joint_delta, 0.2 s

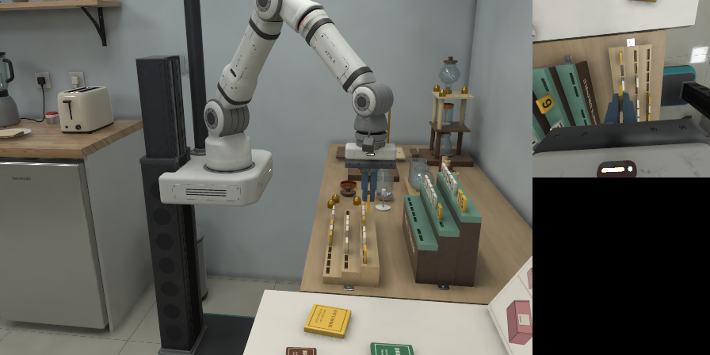R joints 38 31 101 0 48 -129, 484 -337 189, 0 0 -100, -100 0 0, 5. Torso joints 541. Base. Camera 445 -1396 577, -18 93 -31, 98 18 -3

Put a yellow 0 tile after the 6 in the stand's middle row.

R473540388502570526495 B500500500
